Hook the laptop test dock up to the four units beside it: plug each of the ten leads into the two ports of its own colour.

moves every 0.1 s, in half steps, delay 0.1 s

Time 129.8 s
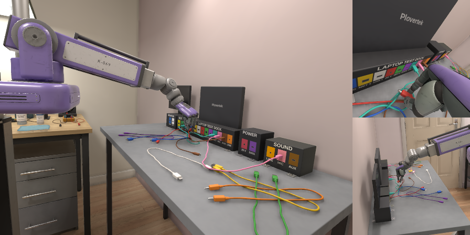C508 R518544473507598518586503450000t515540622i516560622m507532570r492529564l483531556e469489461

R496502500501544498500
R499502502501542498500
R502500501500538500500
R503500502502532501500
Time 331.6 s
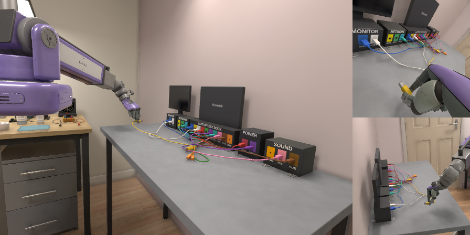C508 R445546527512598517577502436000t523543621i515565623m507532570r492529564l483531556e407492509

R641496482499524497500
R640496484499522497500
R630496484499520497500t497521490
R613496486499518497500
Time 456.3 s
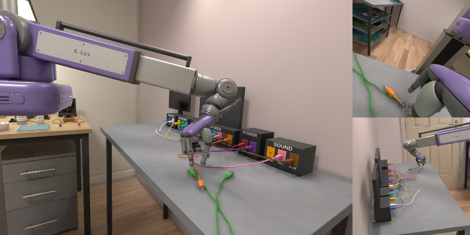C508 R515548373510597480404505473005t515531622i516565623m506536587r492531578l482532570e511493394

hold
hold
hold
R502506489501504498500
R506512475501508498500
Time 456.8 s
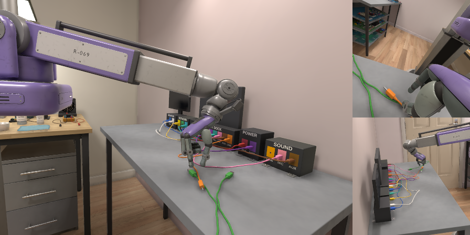C508 R515548372510597480403504474005t515531622i516565623m506536587r492531578l482532570e511494393

R507520467502510501500
R507524467502510501500
R505524473500508500500
R503522480
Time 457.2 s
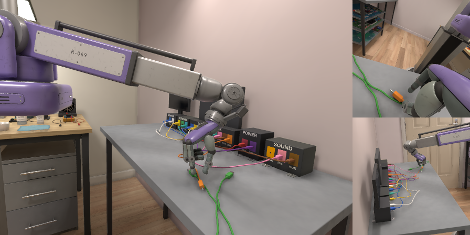C508 R516552366508598480402505481005t515531622i516565623m506536587r492531578l482532570e514497387

R502520489500502500500
R500516493
R493508496
R485502498
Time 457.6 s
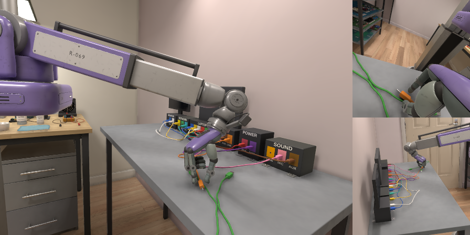C508 R517556364508598480402505483005t515531622i516565623m506536587r492531578l482532570e515501384

R481500500
R482500498
R487500499
R488502500
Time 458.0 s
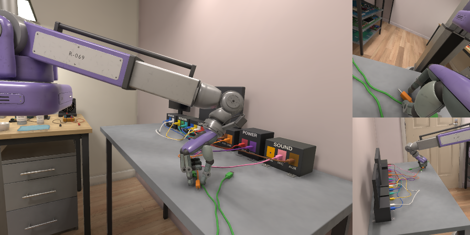C508 R514557363508598480402505483005t515531622i516565623m506536587r492531578l482532570e512501384

R494504501
R498504499
hold
hold
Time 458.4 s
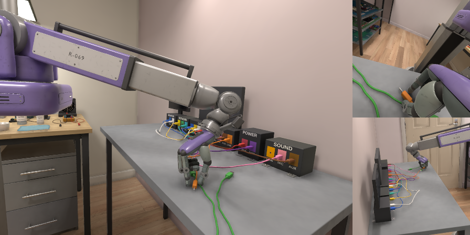C508 R513558363508598480402505483005t515531622i516565623m506536587r492531578l482532570e511501384

R500502500
hold
hold
hold
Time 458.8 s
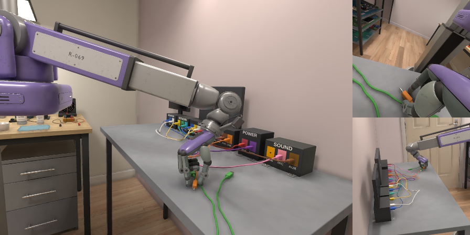C508 R513558363508598480402505483004t515531622i516565623m506536587r492531578l482532570e511501384

hold
R498498499
R497494498
R494494499504504500500t499500500
R490496501506508501500
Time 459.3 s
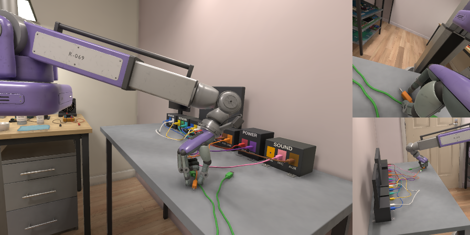C508 R512557363508598481402505483005t515531622i516565623m506536587r492531578l482532570e511501384

R486500500506508501500
R484502499506506501500
R489504498
R496506500
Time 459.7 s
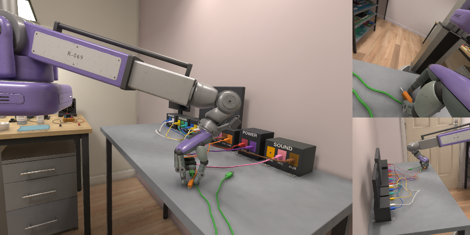C508 R510557364506599484401505488005t515531622i516565623m506536587r492531578l482532570e510501381

R498504499t501501500
Rt500504500i500497499
Rt500505500i500495499
Ri500497500
Rt500500499i500502501
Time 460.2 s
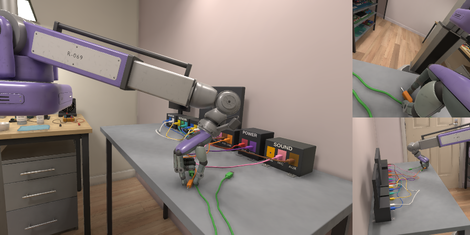C508 R510558364507599485401505488003t515531622i516561622m506536587r492531578l482532570e509501381

Ri500502500
Ri500499500
hold
Rt500500501i500501500
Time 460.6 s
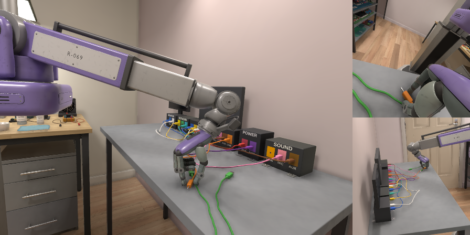C508 R510558364507599485401505488004t515530621i516562622m506536587r492531578l482532570e509501381

Rt500499501i500499500
Ri500497499
Ri500501500
Ri500499500
Ri499504501
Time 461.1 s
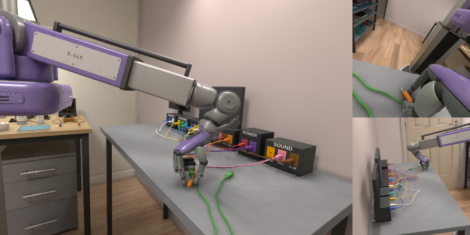C508 R509558364507599485401505488004t515530622i516561622m506536587r492531578l482532570e509501381

hold
Ri500499500
Ri501496499
hold
Ri500497499
Ri499504501
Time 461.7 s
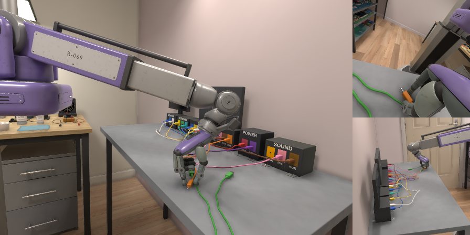C508 R509558364507599485401505488003t515530622i516559622m506536587r492531578l482532570e509501381

Ri499505501
hold
Ri500499500
Ri501496499
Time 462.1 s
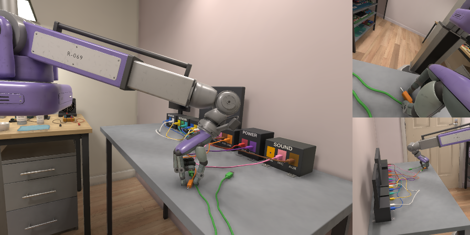C508 R509558364507599485401505488005t515530622i516564622m506536587r492531578l482532570e509501381

Ri501495499
hold
Ri499504501
hold
Ri499503501
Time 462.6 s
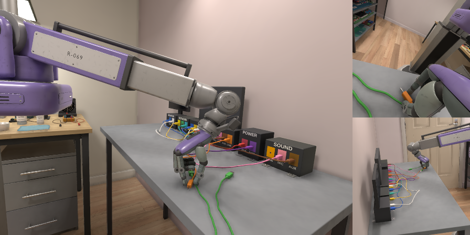C508 R509558364507599485401505488003t515530622i516560622m506536587r492531578l482532570e509501381

Ri500498500
Ri501496499
Ri501495499
hold
Ri499504501
hold
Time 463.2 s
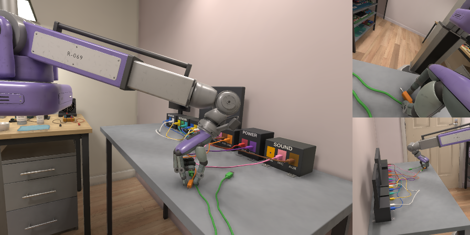C508 R509558364507599485401505488003t515530622i516559621m506536587r492531578l482532570e509501381

Ri499503501
Ri500497500
Ri501496499
Ri501495499
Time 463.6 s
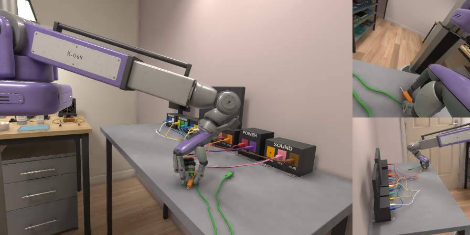C508 R509558364507599485401505488004t515530622i516561622m506536587r492531578l482532570e509501381

hold
Ri499504501
Ri499504501
Ri499500500
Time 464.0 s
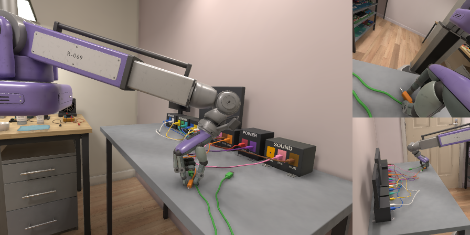C508 R509558364507599485401505488003t515530622i516560622m506536587r492531578l482532570e509501381

Ri500496499
Ri501496499
Ri501496499
Ri500499500
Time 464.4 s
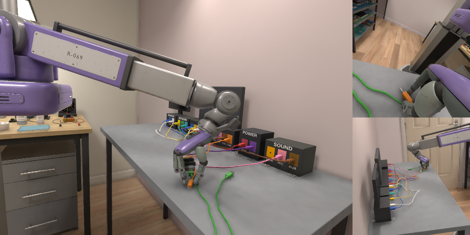C508 R509558364507599485401505488002t515530622i516558621m506536587r492531578l482532570e509501381

Ri499508501
Rt501514497i500497500m500499499r500499498l501500499
Rt502524492i502485495m501498496r500499496l501499496
Rt504531487i505474491
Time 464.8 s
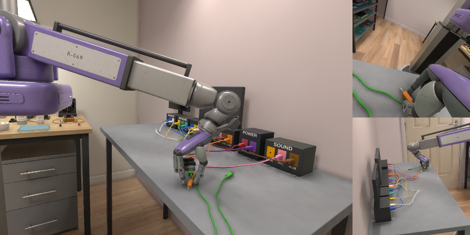C508 R510558364507599485401505488000t515533622i516560622m506536586r492531578l482532570e509501381

Rt503527488i504476491m500498496r500499496l502499496
Rt504526488m500498496r500499496l502500496
Rt504528488i505475490m500498496r500499496l501500496
Rt504528487i504475489m500499496r500499496l501499496
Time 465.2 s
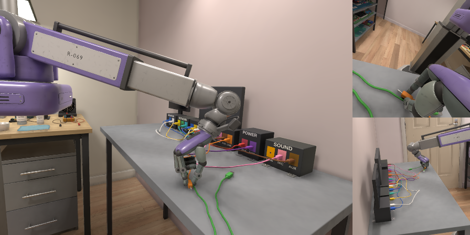C508 R510558363506599485401505488000t514537621i518558622m506533581r492530573l484531564e509501381

Rt505529487i504474489m500499496r500499496l500499496
Rm500499496r500499496l500500496
R500502500m500499496r500499496l500500497
R500496500498496499500m500499496r500499496
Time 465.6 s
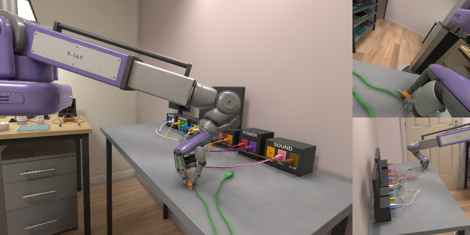C508 R510558363507599485401505488000t514537622i516558621m506532577r492529569l483531559e509501381

R502490501498492499500t505529486m500499496r500500496l500500499
R502482501496490500500
R502478501496488500500t506530486m501500497r500500497
R500478500496488500500
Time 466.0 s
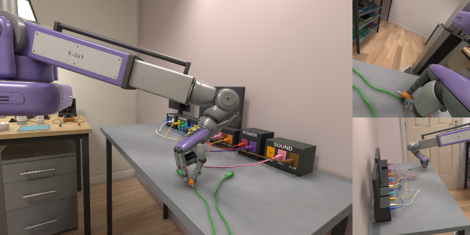C508 R510555363508598483402505483000t512538622i516558621m506532573r492528566l483531557e509499382

R500484500497492501500
Rm500500497r500501498l501500500
R500496500500498500500
hold
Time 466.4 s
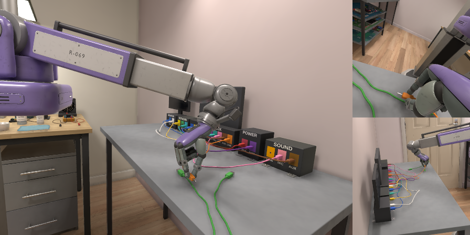C508 R510553363508598482403504478000t510538622i516557621m507532571r492528564l483531557e508497384

hold
hold
R500486500500498500500
R503474502500494500500
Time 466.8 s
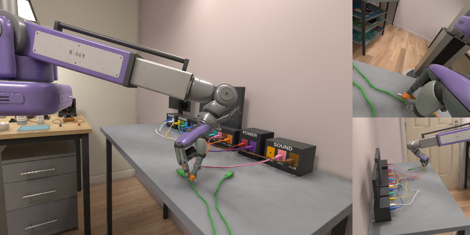C508 R510552364509598482403504478000t510538622i516557621m507532570r492529564l483531556e508497384

R507472507498486499500
R510480514498478499500
R514486518498470499500
R518488523500462500500
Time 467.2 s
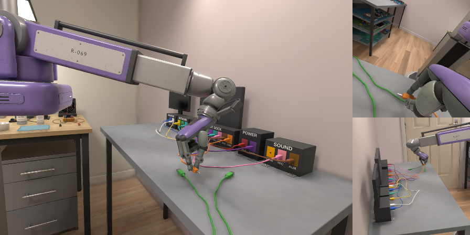C508 R512548365511598483406505467000t510538622i516557621m507532570r492529564l483531556e507493387

R518490523499460502500
R520492524498460499500
R522494525498460499500t511529485
R524494526498460499500
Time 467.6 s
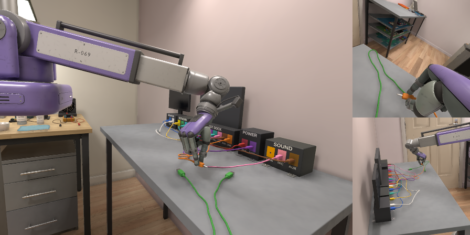C508 R517546370515598486419504442000t509538622i516557621m507532570r492529564l483531556e505492396

R527494524498460499500
R527492524500460500500
R530492524500460500500
R532492525501460498500
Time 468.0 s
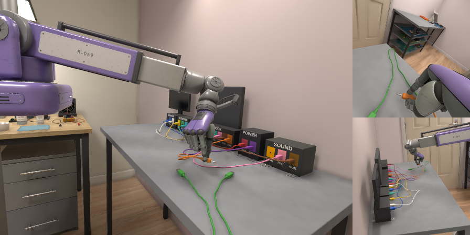C508 R522545376518598490438503421000t510538622i516557621m507532570r492529564l483531556e503491403

R532494525501460498500
R530494524500460500500
R533494523498460499500
R536494522499460497500
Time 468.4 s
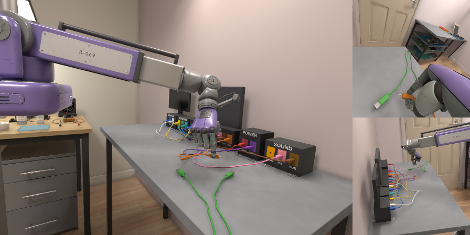C508 R529544381520598495462503407000t510538622i516557621m507532570r492529564l483531556e502490407

R538494522501460498500
R540496518500460500500
R545496519500460500500
R549498516501460498500
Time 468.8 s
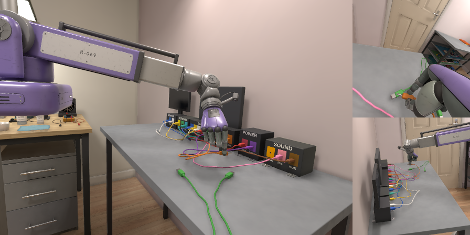C508 R538543385521598501490503401000t510538622i516557621m507532570r492529564l483531556e502489410

R550500515501460498500
R554500512501460498500
R560502514501460498500
R566504515500462496500
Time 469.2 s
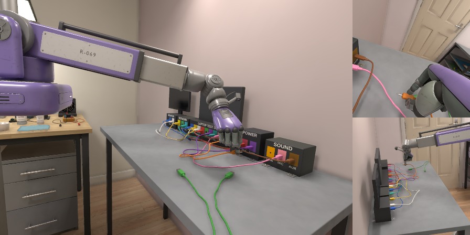C508 R548543389520598507518504402000t510538622i516557621m507532570r492529564l483531556e505489409

R569506515500464496500
R567508514503470495500
R558508513503478495500
R545506511503484495500
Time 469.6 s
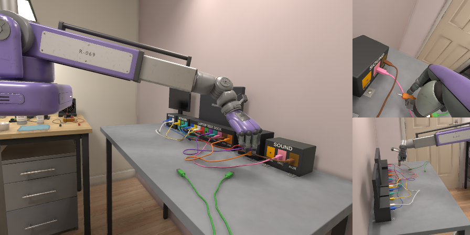C508 R562545392520597512540504409000t510538622i516557621m507532570r492529564l483531556e512491408

R526502507t512530485i505475489
hold
hold
hold
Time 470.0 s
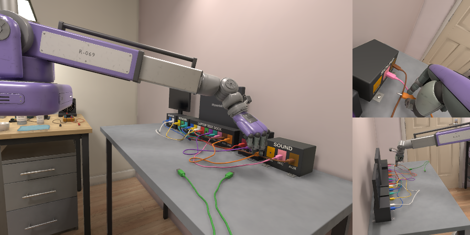C508 R567546394520597514545504411000t511538622i516558621m507532570r492529564l483531556e517492407

hold
hold
R507502507501502498500
R518504513502504497500
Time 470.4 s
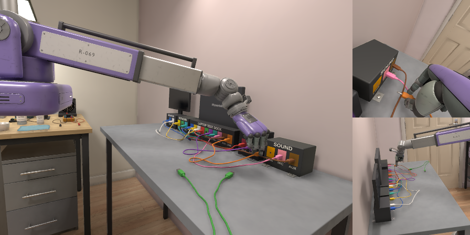C508 R567546394521597514545504411000t512538622i516558621m507532570r492529564l483531556e516492407

R526506519502504497500
R529506518504506498500
R524504515
R517502511501504498500t508530484
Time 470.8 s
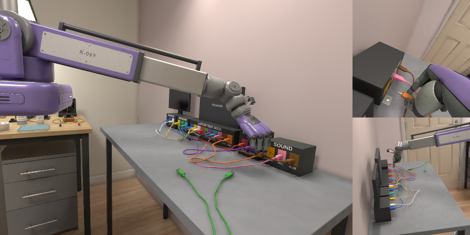C508 R573547397523596516542505409000t512538622i516558621m507532570r492529564l483531556e521493410

R507500507
hold
hold
hold
hold
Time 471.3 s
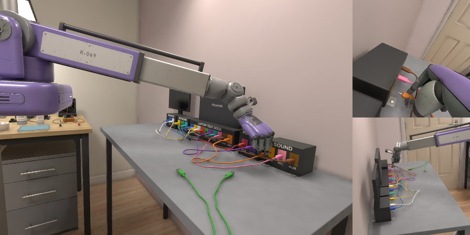C508 R574548399524596515541504409000t512538622i516558621m507532570r492529564l483531556e523494412

R504498500503498495500
R510498504506496490500
R511498505
R508498505
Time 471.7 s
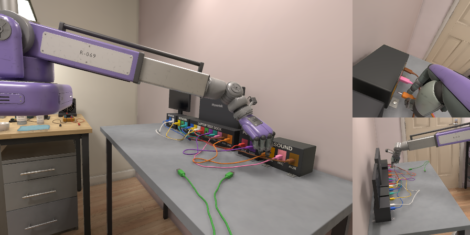C508 R576548399527595518543505410000t512538622i516558621m507532570r492529564l483531556e523495411

R507498504499500497500
R503498502
R503498502
R503498502
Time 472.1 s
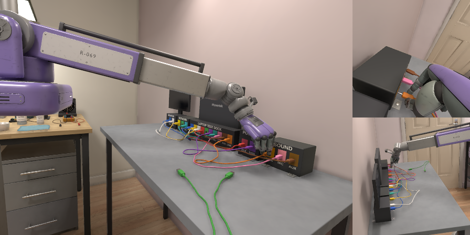C508 R577548400528594518543504410000t511538622i516558621m507532570r492529564l483531556e524495412

hold
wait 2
Rt510532482i506470486
R500498500t510533482i506469486
R502498501502500501500i506469485
